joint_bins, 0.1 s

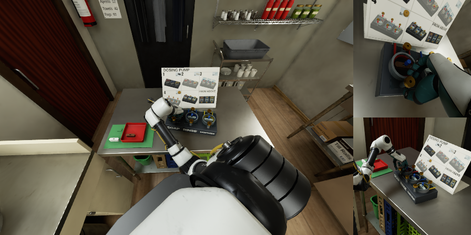R joints 13 3 103 -34 -103 64, 427 -346 106, 1 0 -100, 25 -97 0, 32, tips 15 23 125, 24 71 125, 6 71 125, -10 40 66, -21 39 60. Torso joints 444. Base. Head -40 50. Camera 50 -53 683, 49 -41 -77, -64 -77 0

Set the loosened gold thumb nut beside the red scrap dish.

128 128 128 128 128 128 47 128 130 128 128 124 128 128 124 128 128 128 128 128 128 128 128 128 128 128 128 128
